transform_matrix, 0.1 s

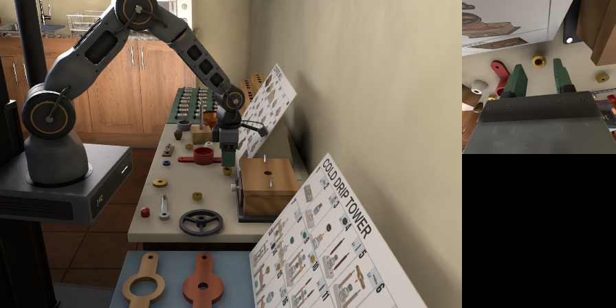R 465 218 55, 0 0 -100, 14 -99 0, 48. Base. Camera 574 -840 547, -9 91 -41, 99 11 3
matrix: 0.990 0.142 0.004 0.465 0.142 -0.990 -0.001 0.218 0.004 0.001 -1.000 0.055; gripper: 0.048
base: 0.000 0.000 0.000

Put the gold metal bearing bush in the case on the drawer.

matrix: 0.990 0.142 0.003 0.464 0.142 -0.990 -0.001 0.218 0.003 0.001 -1.000 0.033
